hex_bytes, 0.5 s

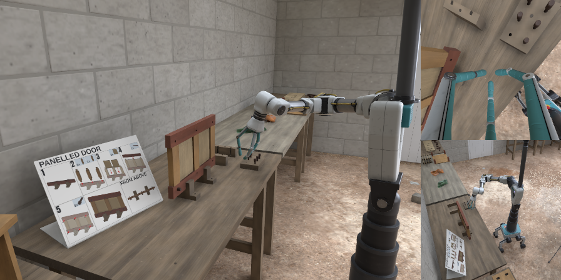R 164 509 1479, -29 95 13, 86 32 -39, 26, tips 0 -19 199, 16 9 200, -17 10 200. Base. Camera 1439, 0 28 96, 100 0 0

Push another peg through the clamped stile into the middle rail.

C908F78984FD7F37E5DAA800800800800800800800800800800800800
